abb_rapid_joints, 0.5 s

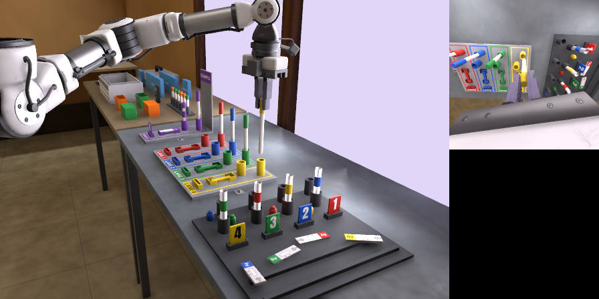R joints -35 103 82 85 77 100 127, 791 -81 1013, -1 0 -100, 2 -100 0, 13. Torso joints 608. Base. Camera 147 -703 1239, 60 72 -36, 77 -64 -1
MoveAbsJ [-35.3,102.6,81.8,84.7,77.5,99.7,127.3], vmax, fine, tool0;
g_MoveTo 12.5;
Set_torso [608.2];
Set_base [0.0,0.0,0.0];

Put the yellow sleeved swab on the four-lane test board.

MoveAbsJ [-35.5,101.7,82.6,84.6,78.7,98.5,128.1], vmax, fine, tool0;
g_MoveTo 9.6;
